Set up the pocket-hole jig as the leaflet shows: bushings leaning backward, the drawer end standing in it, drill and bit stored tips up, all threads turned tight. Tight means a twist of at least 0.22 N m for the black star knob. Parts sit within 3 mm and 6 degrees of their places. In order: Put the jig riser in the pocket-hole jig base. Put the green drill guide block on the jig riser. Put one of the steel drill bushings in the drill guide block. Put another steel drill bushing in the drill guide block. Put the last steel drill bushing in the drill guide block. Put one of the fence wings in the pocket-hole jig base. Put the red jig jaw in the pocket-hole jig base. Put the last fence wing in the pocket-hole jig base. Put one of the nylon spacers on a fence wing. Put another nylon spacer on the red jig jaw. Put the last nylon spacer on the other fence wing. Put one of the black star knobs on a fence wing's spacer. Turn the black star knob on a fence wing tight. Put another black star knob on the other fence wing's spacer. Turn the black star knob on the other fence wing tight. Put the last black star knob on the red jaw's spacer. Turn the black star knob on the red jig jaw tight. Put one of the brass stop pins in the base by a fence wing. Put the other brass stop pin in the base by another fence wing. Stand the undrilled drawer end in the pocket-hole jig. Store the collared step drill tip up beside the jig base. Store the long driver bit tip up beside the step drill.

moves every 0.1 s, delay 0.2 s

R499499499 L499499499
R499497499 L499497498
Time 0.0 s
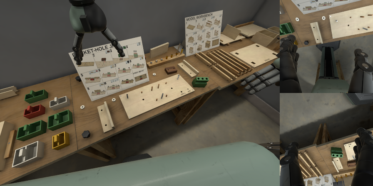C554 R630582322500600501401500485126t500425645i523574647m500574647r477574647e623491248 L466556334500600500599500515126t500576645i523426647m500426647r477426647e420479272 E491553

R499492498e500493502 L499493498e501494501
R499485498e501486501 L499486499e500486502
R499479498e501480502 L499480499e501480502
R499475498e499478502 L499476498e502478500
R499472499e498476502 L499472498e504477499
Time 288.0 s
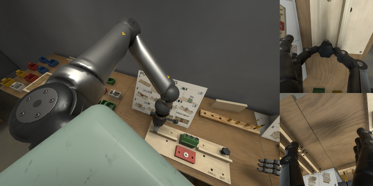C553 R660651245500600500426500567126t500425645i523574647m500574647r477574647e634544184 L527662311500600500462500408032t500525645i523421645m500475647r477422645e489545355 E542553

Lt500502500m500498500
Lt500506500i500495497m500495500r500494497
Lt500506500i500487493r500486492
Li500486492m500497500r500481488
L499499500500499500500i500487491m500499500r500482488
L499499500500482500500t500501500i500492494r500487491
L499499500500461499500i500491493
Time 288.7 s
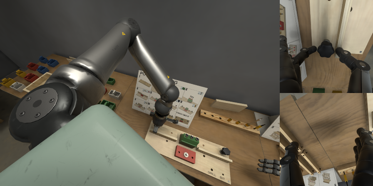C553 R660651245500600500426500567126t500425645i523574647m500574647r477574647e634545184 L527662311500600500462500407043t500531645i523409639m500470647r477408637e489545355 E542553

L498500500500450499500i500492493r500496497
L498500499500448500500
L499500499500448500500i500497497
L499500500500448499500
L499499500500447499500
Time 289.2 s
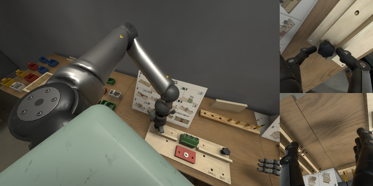C553 R660651245500600500426500567126t500425645i523574647m500574647r477574647e634545184 L527662311500600500538501407043t500531645i523399630m500470647r477398630e487549356 E542553

L498499499500448500500e497506502
L499499500500448500500
L499500500500448499500
L499500500500447499500e496507501
L499499500500447500500
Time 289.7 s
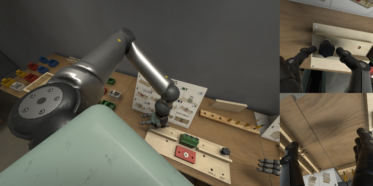C553 R660651245500600500426500567126t500425645i523574647m500574647r477574647e634545184 L527662311500600501598500481043t500531645i523398629m500470647r477398630e484554357 E542553

L499499499500448500500
L498500500500448500500
L499500500500449499500e497507500
L499500500500447499500
L499499500499448500500
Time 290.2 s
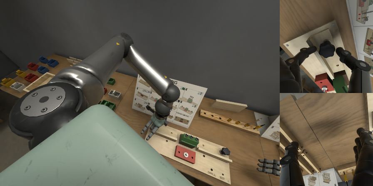C553 R660651245500600500426500567126t500425645i523574647m500574647r477574647e634545184 L527662311500600501561499579043t500531645i523398629m500470647r477398630e482559357 E542553

L498499500499447500500e497504500
L498499500500448500500e504492500
L499500499500448500500
L499500499500448500500e499501501
L498500500500449500500
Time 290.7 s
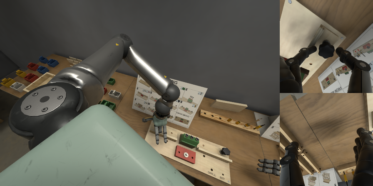C553 R660651245500600500426500567126t500425645i523574647m500574647r477574647e634545184 L527662311499600501477499597043t500531645i523398629m500470647r477398630e481560357 E542553

L499499500500448499500e498502500
L499499500500449499500e501496500
L498499500500466500500
hold
L499500499500498500500
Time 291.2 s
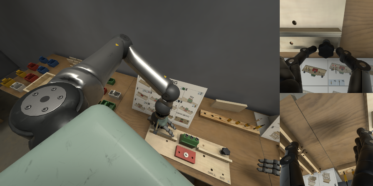C553 R660651245500600500426500567126t500425645i523574647m500574647r477574647e634545184 L527662311499600500408499539043t500531645i523398629m500470647r477398630e481560357 E542553

hold
Lt500499500m500501500
Lt500496500m500504500
Lt500495500m500505500
Lt500495500m500505500
Lt500495500m500505500
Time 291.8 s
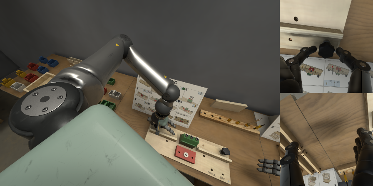C553 R660651245500600500426500567126t500425645i523574647m500574647r477574647e634545184 L527662311499600500406499534042t500531645i523398629m500471647r477398630e481560357 E542553

Lt500495500m500505500
Lt500498500m500501500
Lt500496499i500501501m500506498
Lt500492497i500504504m500514495r500503502
Lt500487496i500506505m500520493r500506505
L498499500500501500500i500506505r500508507
L498499500500518500500t500487496i500506505m500519494r500507505
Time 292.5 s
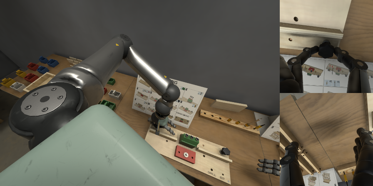C553 R660651245500600500426500567126t500425645i523574647m500574647r477574647e634545184 L527662311499600500406499534031t500525645i523398630m500476646r477399630e481560357 E542553

L498499500500539500500i500506505r500505503e504491500
L499499500500549500500i500507505r500504502
L499499500500551500500i500507505r500506503
L499499500500553500500r500507504
L499499500500553500500i500505503r500507504e505492499
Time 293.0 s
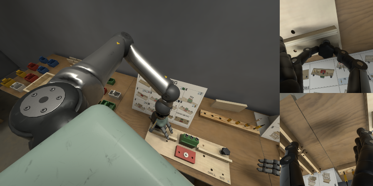C553 R660651245500600500426500567126t500425645i523574647m500574647r477574647e634545184 L527662311499600500432499573029t500524645i523407637m500477646r477410639e482558357 E542553

L499499499500553500500i500503502r500507504
L499499499500552500500
L499499499500552500500i500502501r500504502
L499499499500551500500
L499499499500552500500e508487498
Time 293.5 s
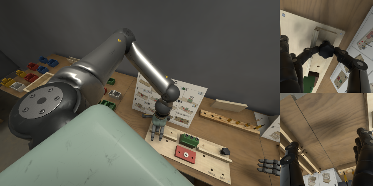C553 R660651245500600500426500567126t500425645i523574647m500574647r477574647e634545184 L527662311499600501525500597029t500524645i523413641m500478646r477419644e484554357 E542553

L499499498500553500500i500501501r500501500
L499499498500554500500i500502501r500501500
L499499498500552500500
L498499498500552500500i500498499e506492498
L498499498500553500500i500500499
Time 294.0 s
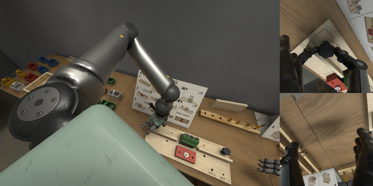C553 R660651245500600500426500567126t500425645i523574647m500574647r477574647e634544184 L527662311499600501595500532029t500524645i523415643m500478646r477422645e487548356 E542553

L498499498500553500500e498503501
L498499498500552500500i500499499
L497499498500552500500i500503501
L497499498500552500500i500505502e500501500
L497499498500553500500i500505502
